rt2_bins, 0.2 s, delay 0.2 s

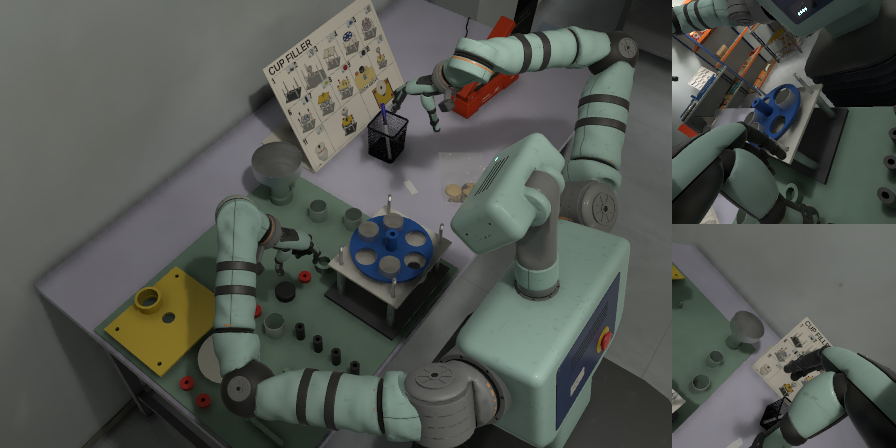R 475 -239 1096, 0 0 -100, 100 0 0, 81, tips 13 -10 103, 18 89 104, 3 90 105. L 502 109 943, 0 0 -100, 48 88 0, 40, tips 13 -3 104, 13 -74 105, 5 -37 62. Base. Camera -29 643 1993, 40 -49 -78, -78 -62 -1

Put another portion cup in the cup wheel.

0 128 128 128 128 128 128 0 128 128 128 128 128 128 128 128 128 133 145 97 127 128 147 131 128 128 128 128 128 128 128 128 128 128 128 128
